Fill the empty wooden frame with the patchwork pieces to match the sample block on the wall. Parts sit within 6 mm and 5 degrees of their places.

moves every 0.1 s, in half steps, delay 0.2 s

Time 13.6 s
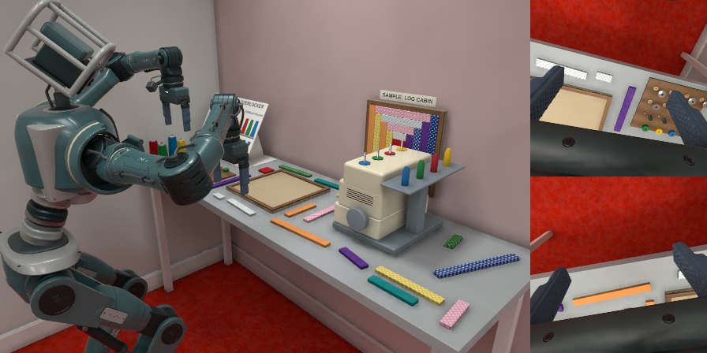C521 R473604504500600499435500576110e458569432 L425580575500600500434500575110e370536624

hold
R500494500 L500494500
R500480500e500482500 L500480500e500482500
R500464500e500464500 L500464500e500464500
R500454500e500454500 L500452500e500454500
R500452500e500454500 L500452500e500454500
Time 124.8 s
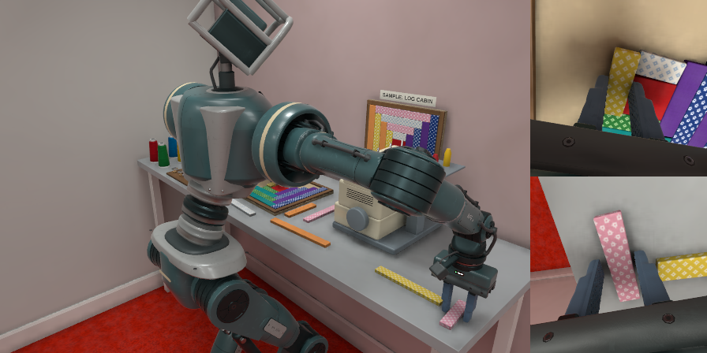C521 R596651427500600500431500573034e547555387 L504645608505600504562500421023e433566624

hold
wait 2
R500500500500500500466 L500502500500500500511
hold
L500500500
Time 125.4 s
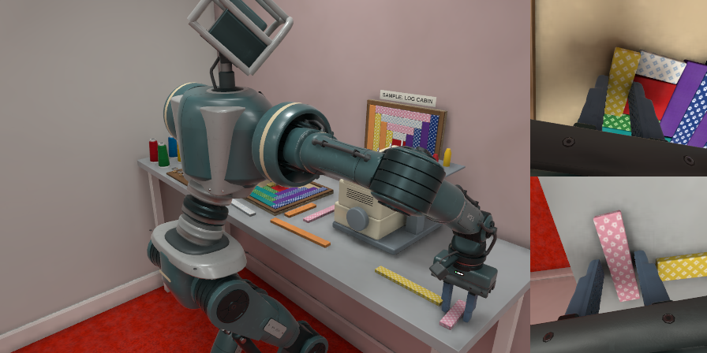C521 R596651427500600500431500573034e547555387 L504645608505600504562500421023e433566624

hold
R500494500 L502494501
R500482500 L500482500
R497472503 L501474492499506502500
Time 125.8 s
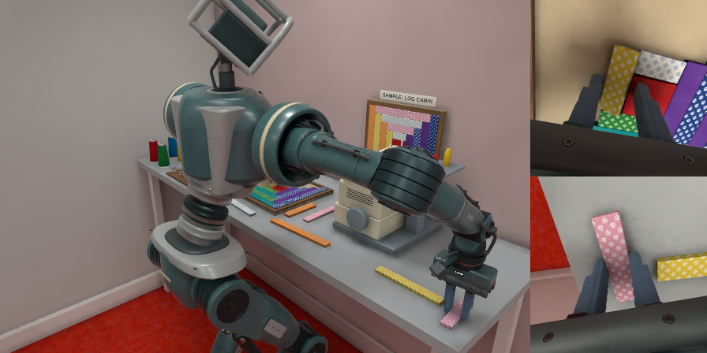C521 R596651427500600500431500573023e547555387 L504645608505600504562500421034e433566624

R491464505 L508474475499516502500
R482462512 L514476456499528502500
R469462522 L513474447498538504500
R458460528 L512470444498544506500
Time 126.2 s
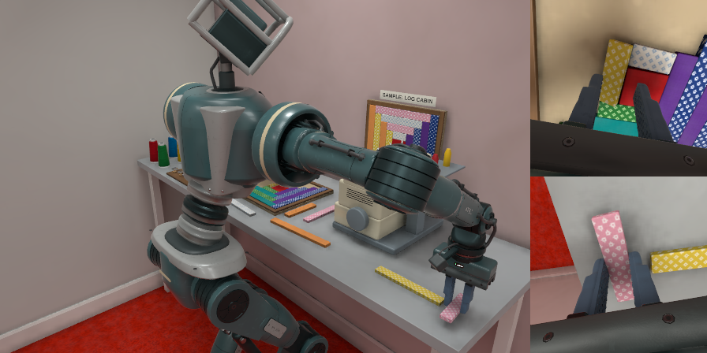C521 R595644428500600500431500573023e543553386 L505640604505600503555500417034e435564624

R457458530 L510470444498544506500
R461460527 L509474447498542504500
R466468525e481500494 L510480454498538504500e538486503
R475480520 L508488464498528504500
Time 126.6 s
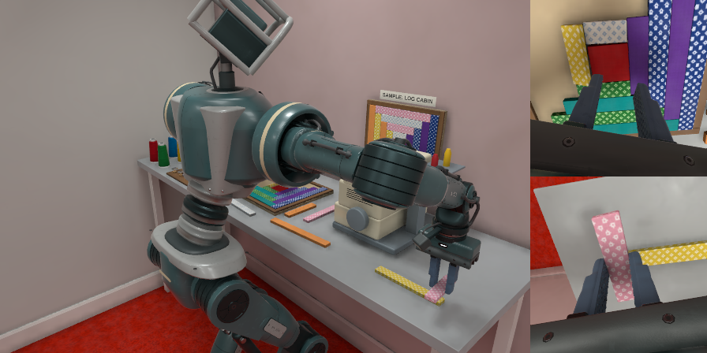C521 R587635434500600500431500573023e538550384 L508634592502600501526500404034e442562625

R487492510 L504496480
hold
L500500500500500500500
hold
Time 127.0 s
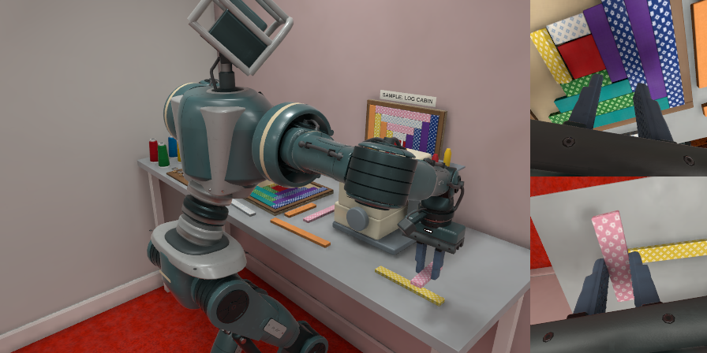C521 R582631437500600500431500573023e536550384 L509631586500600500510500401034e447561624

hold
hold
hold
R502500501
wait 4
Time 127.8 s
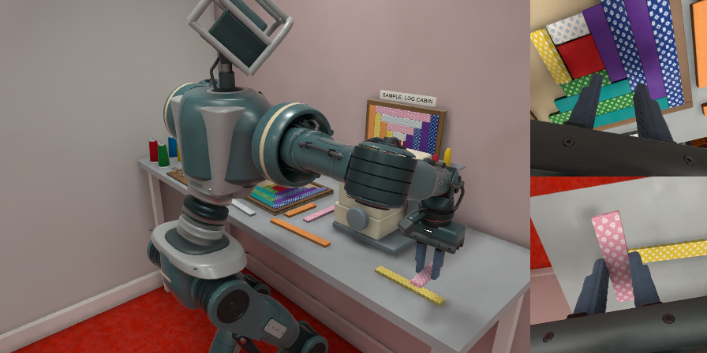C521 R582631438500600500431500573023e536550384 L509631586500600500510500401034e447561624

B499504500
B498508500
B497513500
B497518500
B496523500
B495526500
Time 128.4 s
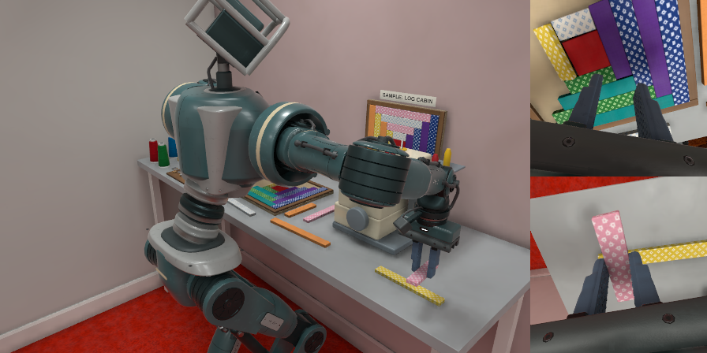C521 R579632440500600500431500573023e532550387 L506631589500600500510500401034e443561628

B494529500
B494532500
B494534500
B493536500
